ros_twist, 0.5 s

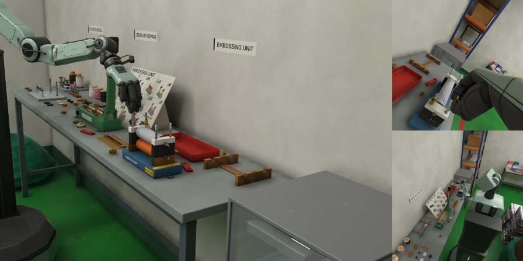R 821 381 200, 14 7 -99, 99 -1 14, 4, tips 20 43 148, 31 67 150, 8 66 150, -13 52 67. Base. Camera 2186 -293 534, -79 55 -26, 57 82 3

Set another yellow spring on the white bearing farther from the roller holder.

twist: {linear: {x: 0.001, y: 0.000, z: -0.025}, angular: {x: 0.00, y: 0.00, z: 0.00}}
gripper: {position: 0.000}
thumb: {thumb_x: 0.000, thumb_y: 0.000, thumb_z: 0.000}
index: {index_x: 0.000, index_y: 0.000, index_z: 0.000}
middle: {middle_x: 0.000, middle_y: 0.000, middle_z: 0.000}
ring: {ring_x: 0.000, ring_y: 0.000, ring_z: 0.000}
cmd_vel: {linear: {x: 0.000, y: 0.000}, angular: {z: 0.000}}
